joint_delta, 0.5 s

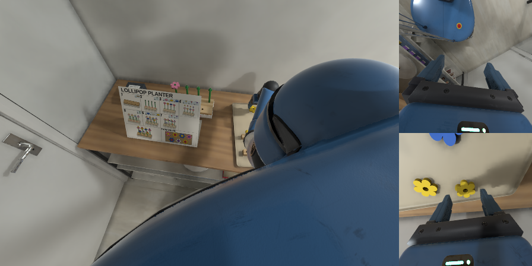R joints 58 27 69 6 -79 -21, 403 -695 53, 24 -18 -95, 61 80 0, 67. L joints 0 -52 143 0 -92 0, 138 215 74, 0 0 -100, 0 100 0, 94. Torso joints 715. Base. Camera 85 -38 824, 41 -29 -87, -58 -82 0

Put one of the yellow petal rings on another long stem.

R499504466500530498495 L498500500500500502500 B500500500
